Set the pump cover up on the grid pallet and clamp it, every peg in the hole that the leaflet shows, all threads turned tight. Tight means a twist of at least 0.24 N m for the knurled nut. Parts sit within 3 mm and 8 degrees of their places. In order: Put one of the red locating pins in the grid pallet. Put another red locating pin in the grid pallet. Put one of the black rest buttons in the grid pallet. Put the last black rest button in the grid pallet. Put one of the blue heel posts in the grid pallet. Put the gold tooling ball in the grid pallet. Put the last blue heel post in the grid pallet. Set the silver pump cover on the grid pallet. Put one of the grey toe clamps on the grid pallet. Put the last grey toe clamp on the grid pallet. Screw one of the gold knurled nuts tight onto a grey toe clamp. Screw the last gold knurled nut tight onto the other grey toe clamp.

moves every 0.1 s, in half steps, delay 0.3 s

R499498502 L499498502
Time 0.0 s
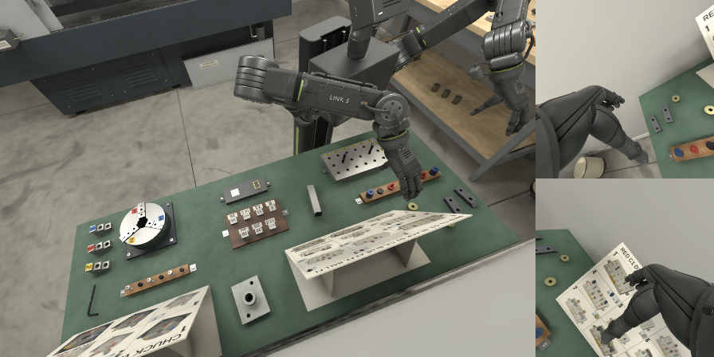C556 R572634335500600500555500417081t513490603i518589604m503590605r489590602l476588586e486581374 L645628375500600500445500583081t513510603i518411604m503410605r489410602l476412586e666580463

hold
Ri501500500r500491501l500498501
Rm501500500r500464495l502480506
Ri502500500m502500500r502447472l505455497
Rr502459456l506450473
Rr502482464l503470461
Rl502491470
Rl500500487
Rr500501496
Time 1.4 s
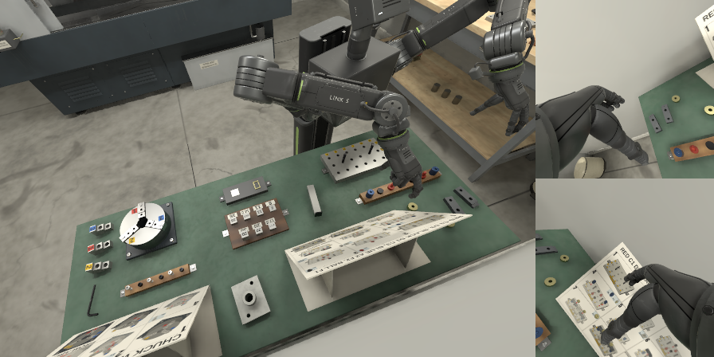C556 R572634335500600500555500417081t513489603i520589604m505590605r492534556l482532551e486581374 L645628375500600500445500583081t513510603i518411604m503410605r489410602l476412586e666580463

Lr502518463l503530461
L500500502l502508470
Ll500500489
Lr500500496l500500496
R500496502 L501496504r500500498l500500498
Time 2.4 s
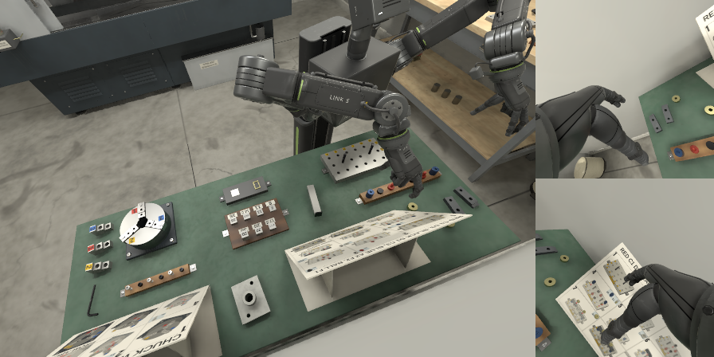C556 R572634335500600500555500417081t513489603i520589604m505590605r492533556l482532551e486581374 L645627375500600500445500583081t513511603i520411604m505410605r491467556l482467551e666580463

R500440502e502448500 L500442502e500448500
R500446502e502448500 L500446502e500450500
R500448502e502450500 L500448502e500450500
R499452502e502450500 L499452504e501452498
R499450502e501450498 L499452504e501450498
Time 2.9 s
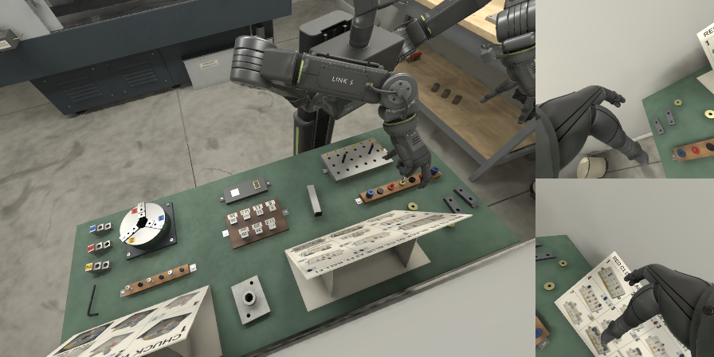C556 R572622335500600500555500417081t513489603i520589604m505590605r492533556l482532551e486570374 L645615375500600500445500583081t513511603i520411604m505410605r492466555l482467551e665569463

R499448502e501448498 L499448504e501448498
R499444502e502446500 L500444502e500446498
R499446502e502446500 L500444502e500448498
R500448502e502448500 L499448502e500448498
R501450504e501448498 L499450502e500450498
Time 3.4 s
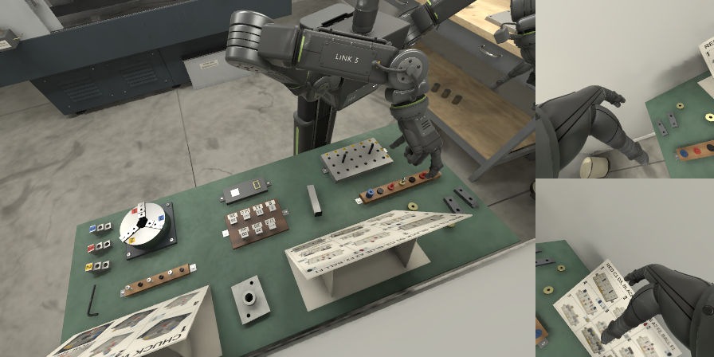C556 R572611335500600500555500417081t513489603i520589604m505590605r492533556l482532551e486559374 L645604375500600500445500583081t513511603i520411604m505410605r492466555l482467551e665558463

R501452504e501450498 L499454502e501450498
R499460504e503450495 L500460502e503452497
R499474502e501464496 L501474504e503466497
hold
hold
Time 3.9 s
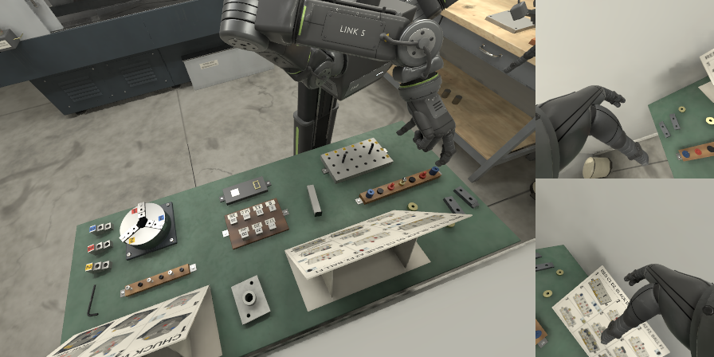C556 R572600335500600500555500417081t513489603i520589604m505590605r492533556l482532551e486548374 L645593375500600500445500583081t513511603i520411604m505410605r492466555l482467551e665547463

L499498502
hold
hold
B498496495
B493486482
B486473464
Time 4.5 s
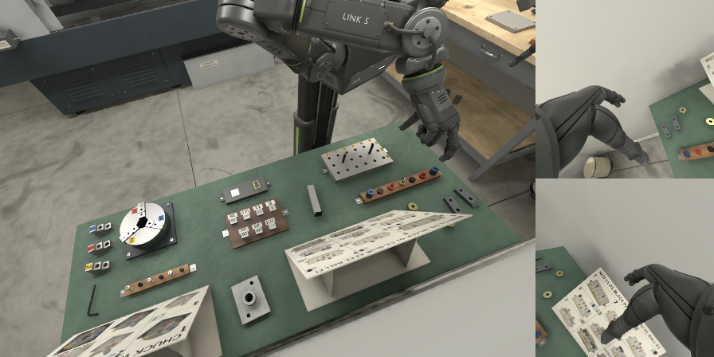C556 R572597335500600500555500417081t513489603i520589604m505590605r492533556l482532551e486544374 L645590375500600500445500583081t513511603i520411604m505410605r492466555l482467551e666542463

B480462449
B477456441
B477455440
B479461448
B485471462
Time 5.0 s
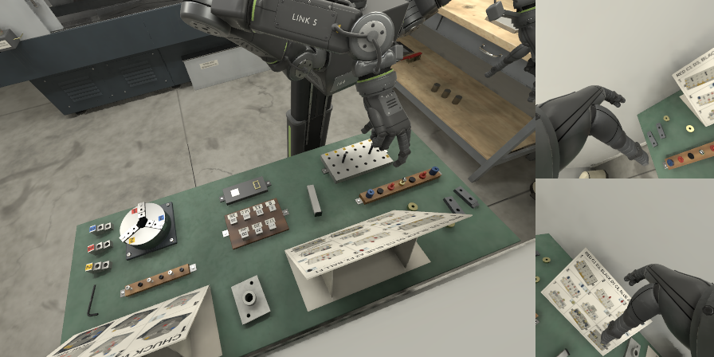C556 R537597333500600500543500410081t513489603i520589604m505590605r492533556l482532551e456544384 L614590362500600500457500590081t513511603i520411604m505410605r492466555l482467551e647542446

B492485480
hold
hold
hold
hold
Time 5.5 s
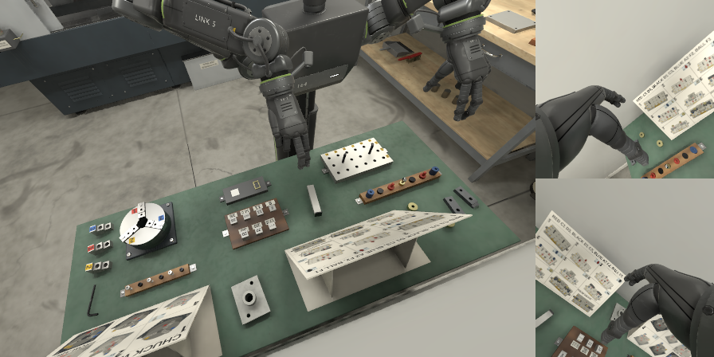C556 R506597336501600500532500405081t513489603i520589604m505590605r492533556l482532551e435543395 L586590355501600500468500595081t513511603i520411604m505410605r492466555l482467551e632543435

hold
hold
hold
hold
hold
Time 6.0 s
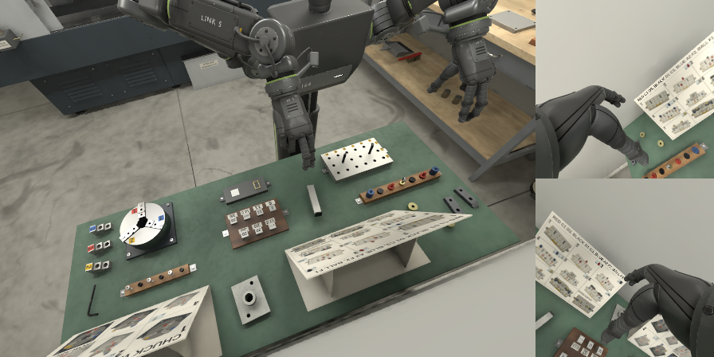C556 R507597335500600500532500405081t513489603i520589604m505590605r492533556l482532551e434544395 L587590355500600500468500595081t513511603i520411604m505410605r492466555l482467551e631542434

hold
hold
hold
L499512506500504500500t500496501i500506501m500504500
L504530507500508500500t500491501i500512501m500509500
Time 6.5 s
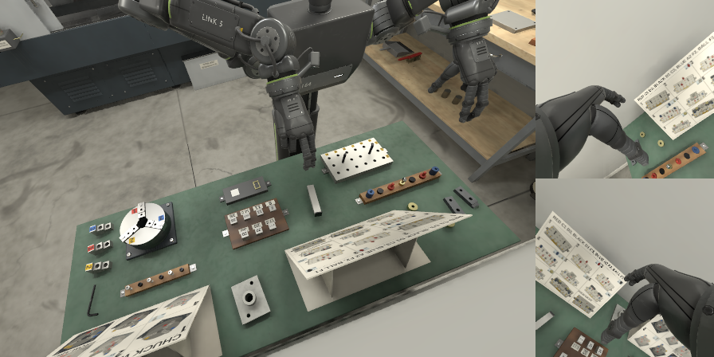C556 R508597335500600500532500405081t513489603i520589604m505590605r492533556l482532551e435544395 L589590355500600500468500595081t513511603i520411604m505410605r492466555l482467551e631542434

L509562510500514500500t500489501i500514501m500512500
L512588514500520500500t500487500i500511500m500512500
L513610519500526500500t500488500i500511500m500512500e541548498
L514620521500530500500t500488500i500511500m500512500e543554498
L512626524500532502500t500488500i500506500m500512500
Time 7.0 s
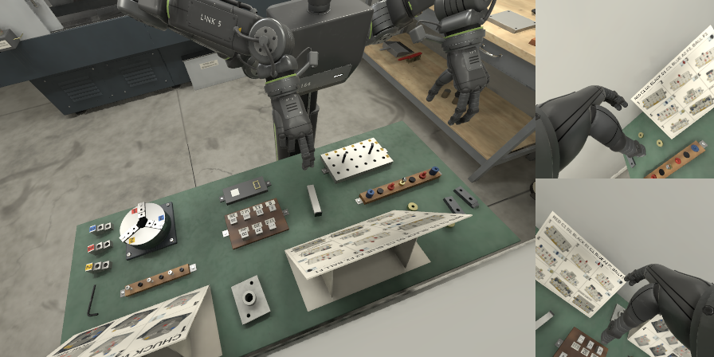C556 R508597335500600500532500405081t513489603i520589604m505590605r492533556l482532551e434544395 L589597356500600500473500596065t513500605i520425606m505421605r492466555l482467551e633545434

L514628523500532502500t500496500i500505500m500505500e551584491
L514630521500532502500t500497500i500503500m500504500e551594491
L514630521498532500500t500498499i500503499e550606494
L514630521498532500500t501482496i499510498m500510497r500500498l500500498e541602498
L514628523498532500500t500499500i500501500m500501500r500501500l500500499e536604505
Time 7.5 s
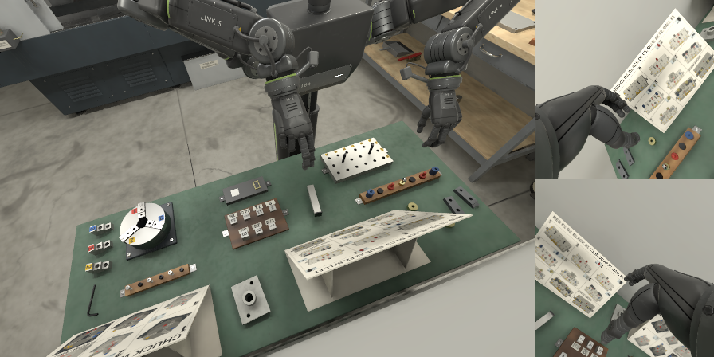C556 R508597335500600500532500405081t513489603i520589604m505590605r492533556l482532551e434544395 L592624359500600501496500600036t513485605i520437606m505437605r492466555l482467551e643557433

L514628523500530500500t501488497i500505499m500506498r500500499l500500499e531600509
L514628521500530500500t499507502i501495501m500496502r500500501l501500501e522600507
L514628521500530500500m500496501e516586506
L514628521500532500500
L513624519498530500500t500503500i500499500
